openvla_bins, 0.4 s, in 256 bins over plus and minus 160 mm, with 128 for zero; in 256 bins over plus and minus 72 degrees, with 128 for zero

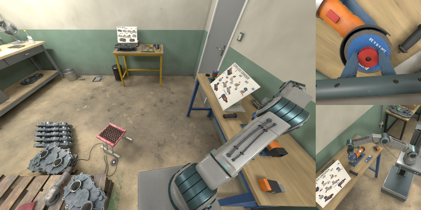R 695 74 712, 1 71 70, -74 -46 48, 38. Base. Camera 703, 0 -72 -70

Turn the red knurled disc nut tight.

128 128 128 128 148 147 55 128 128 128
